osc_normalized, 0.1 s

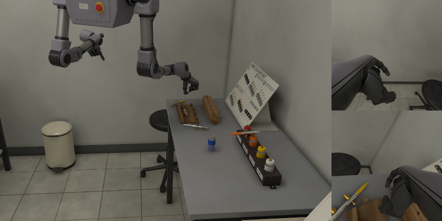R 445 -297 83, 4 2 -100, 96 -29 3, 10, tips 16 29 109, 22 65 109, 5 44 74, -11 40 66, -27 38 59. L 388 300 253, 36 -30 -88, -64 -77 0, 28, tips 15 -17 125, 23 -76 126, 5 -43 74, -11 -40 66, -27 -38 59. Base. Camera -1326 -939 826, 83 37 -42, 42 -91 1

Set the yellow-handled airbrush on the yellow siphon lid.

[0.001, 0.030, -0.015, -0.002, 0.000, 0.114, 0.79, 0.000, 0.000, 0.000, 0.000, 0.000, 0.000, 0.000, 0.000, 0.000, 0.000, 0.000, 0.000, 0.000, 0.000, 0.000, 0.000, 0.000, 0.000, 0.000, 0.000, 0.000, 0.42, 0.000, 0.000, 0.000, 0.000, 0.000, 0.000, 0.000, 0.000, 0.000, 0.000, 0.000, 0.000, 0.000, 0.000, 0.000, 0.000, 0.000, 0.000]
